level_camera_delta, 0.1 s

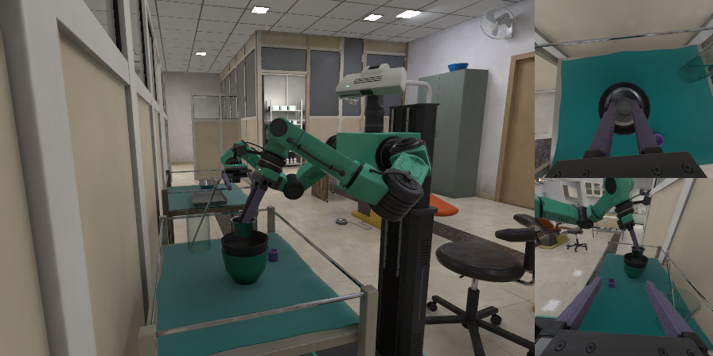R -86 198 1001, 28 30 -91, -96 0 -30, 80. L -58 227 724, -43 89 -13, -29 0 96, 26. Camera 1164, 0 17 99, 100 1 0

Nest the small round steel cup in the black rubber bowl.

R500500500 L500535499500500500511
